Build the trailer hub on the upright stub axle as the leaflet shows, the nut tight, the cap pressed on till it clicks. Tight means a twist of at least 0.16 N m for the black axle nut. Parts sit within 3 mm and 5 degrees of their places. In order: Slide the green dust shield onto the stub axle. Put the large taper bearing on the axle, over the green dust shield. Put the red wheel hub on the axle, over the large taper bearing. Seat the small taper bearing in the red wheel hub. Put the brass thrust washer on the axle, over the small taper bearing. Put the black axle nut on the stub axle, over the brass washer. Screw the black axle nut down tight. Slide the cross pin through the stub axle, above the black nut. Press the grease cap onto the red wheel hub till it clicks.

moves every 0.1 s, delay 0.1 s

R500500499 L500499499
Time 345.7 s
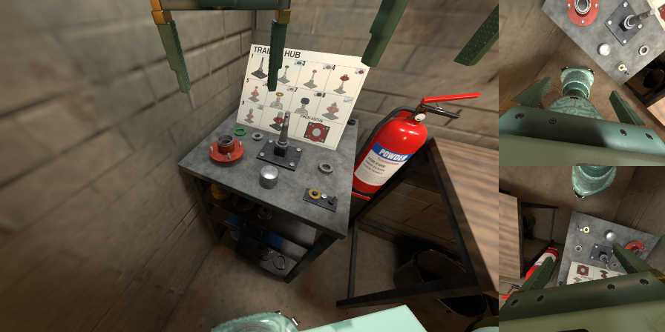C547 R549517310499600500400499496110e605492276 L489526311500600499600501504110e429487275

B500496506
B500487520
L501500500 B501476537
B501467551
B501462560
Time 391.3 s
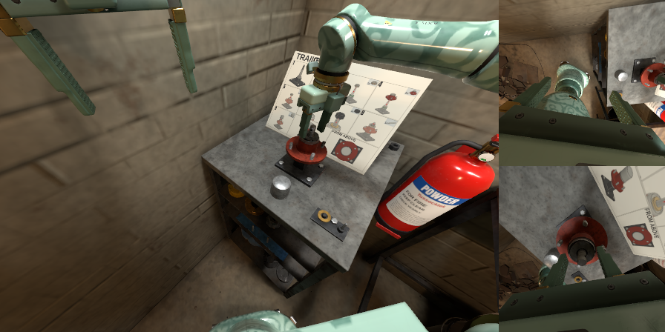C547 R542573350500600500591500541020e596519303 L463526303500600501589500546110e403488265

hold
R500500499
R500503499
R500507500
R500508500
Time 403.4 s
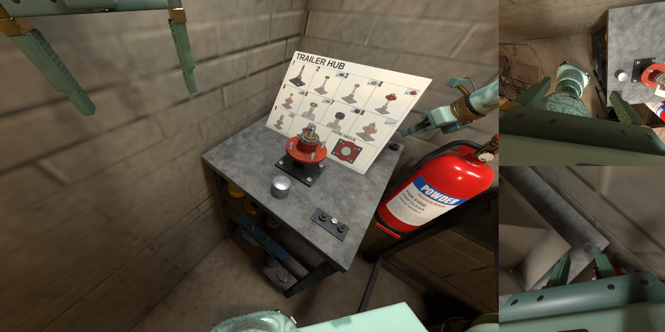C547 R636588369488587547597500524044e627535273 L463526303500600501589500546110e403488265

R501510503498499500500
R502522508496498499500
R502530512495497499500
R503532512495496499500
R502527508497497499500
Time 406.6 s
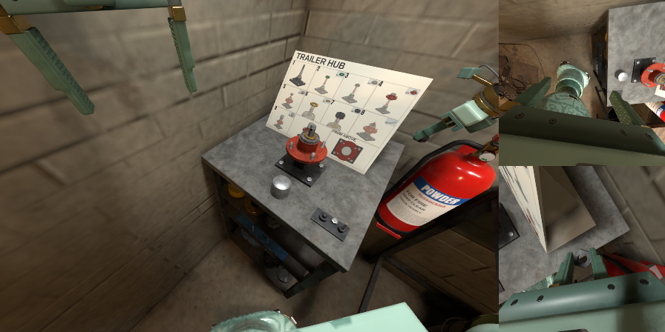C547 R618574345477591534582499557029e632540258 L463525303500600500589500546110e403487265

R464476465499478500500
R461477469499475500500
R458479474499473500500
R455483482499472500500
R454486490499472501500
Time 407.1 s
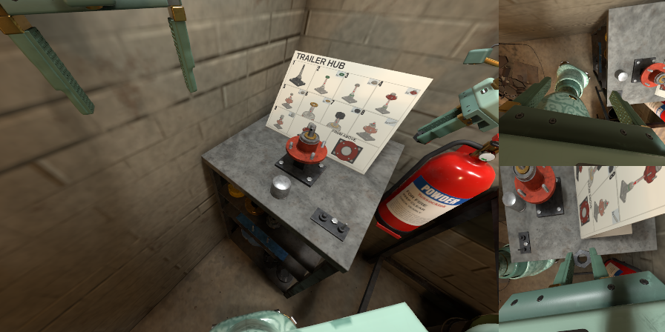C547 R596563332465592519546499589029e633540257 L463525303500600501589500546110e403487265

R453490498499472501500
R453493504500472501500
R453495508500472501500e485473532
R454496510500473500500
R455496512500473500500
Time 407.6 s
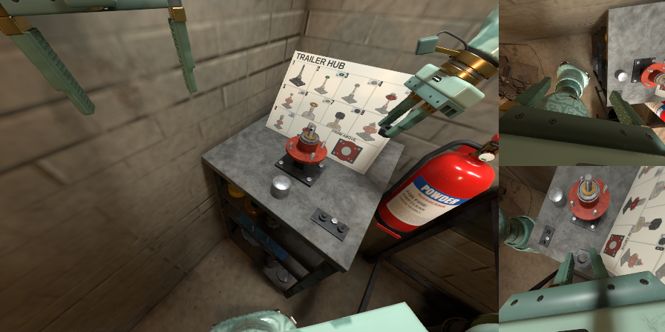C547 R571560336460592499497500600029e626527273 L463526303500600501589500546110e403488265

R455497514500473501500
R458498518500473501500
R461500522500473501500
R466501525500476501500
R473502525500479501500
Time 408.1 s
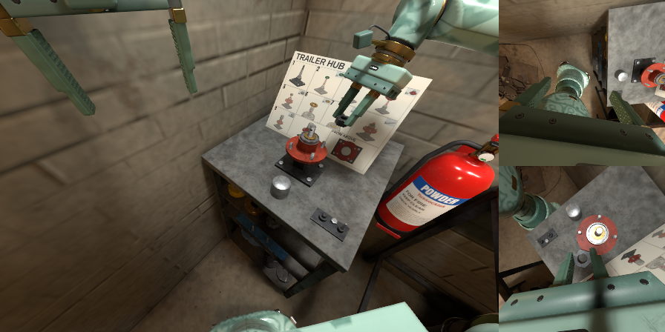C547 R552560346464591481454501589029e607518295 L463526303500600501589500546110e403488265

R481501521501484501500
R488501514501490500500
R495501506
R499500502500499500500
R500499500
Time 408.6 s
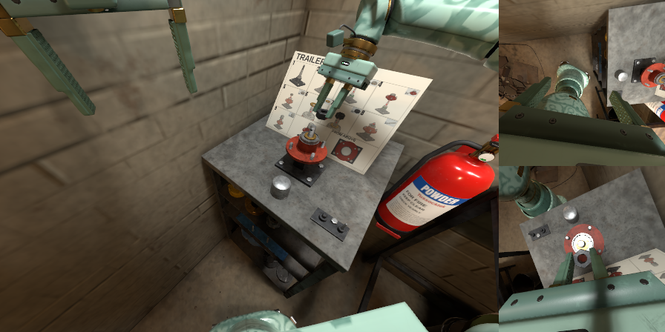C547 R547560353468591475439500580029e596516303 L463526303500600501589500546110e403488265

hold
hold
hold
R494501494
R488502489
R487503488
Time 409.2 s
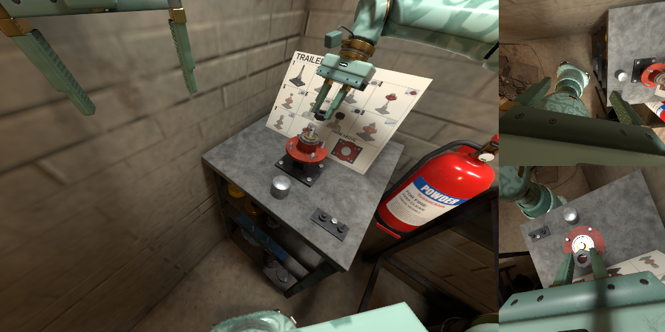C547 R544561351468591475440500580029e597517302 L463526303500600501589500546110e403488265

R490503491
R495505495
R498506498
R500508499e501500499
R500510500
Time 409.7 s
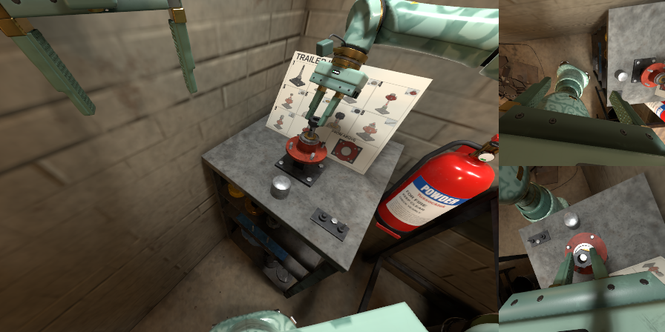C547 R541564349468591475440500580029e598518302 L463526303500600501589500546110e403488265

R500512500
R500514499
R500512499
R500509499
R500505500
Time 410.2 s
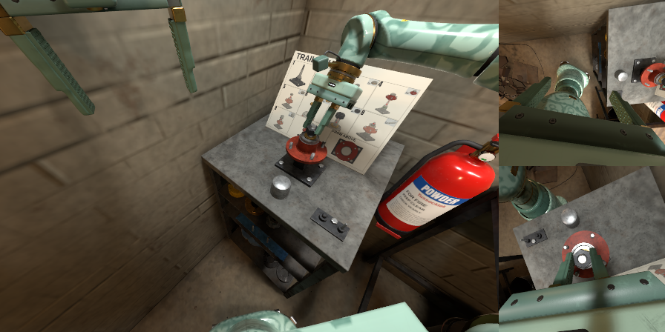C547 R541571349468591476440500580029e598520302 L463526303500600501589500546110e403488265

R500501499
hold
hold
R500499500
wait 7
R500500500500500500515
hold
